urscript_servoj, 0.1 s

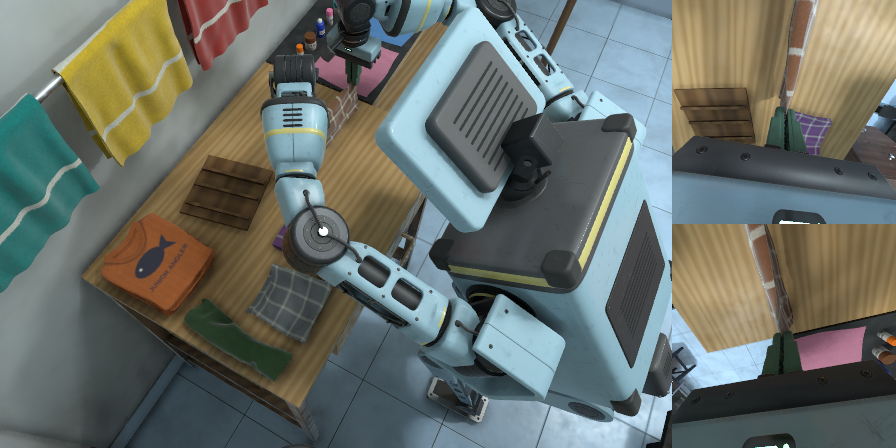R joints 146 30 -88 76 104 -105 -42, 600 -191 941, -1 0 -100, 100 0 -1, 3. L joints 147 8 -89 64 106 -101 -33, 595 34 942, 0 -1 -100, -100 1 0, 3. Torso joints 229. Base. Camera 180 563 1811, 26 -40 -88, -86 -51 -2
servoj([2.5537, 0.5209, -1.5365, 1.3287, 1.8080, -1.8309, -0.7312]) # right
rq_move(249) # right
servoj([2.5739, 0.1476, -1.5598, 1.1177, 1.8581, -1.7675, -0.5752]) # left
rq_move(249) # left
set_torso([0.229])
set_base([0.000, 0.000, 0.0000])

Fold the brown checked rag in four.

rq_move(245) # right
rq_move(245) # left
